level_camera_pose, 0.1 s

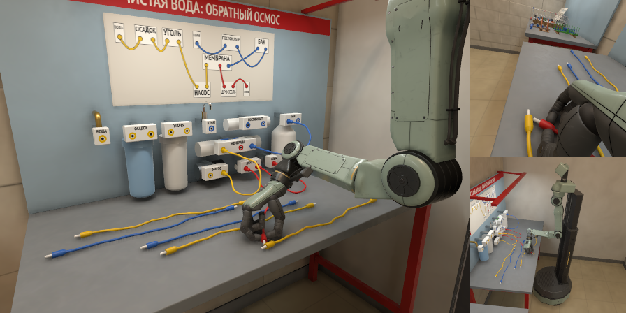R 74 399 666, 6 93 -37, -99 1 -13, 1, tips 22 41 127, 25 69 130, 8 53 80, -13 49 72. Base. Camera 396, 0 24 97, 100 1 0
R518600417506593463401501487001t500500500i500500500m500500500r500500500 B500500500

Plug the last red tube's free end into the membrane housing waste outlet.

R518600417506592462401501487000t502510496i502489495m500500497r500501497
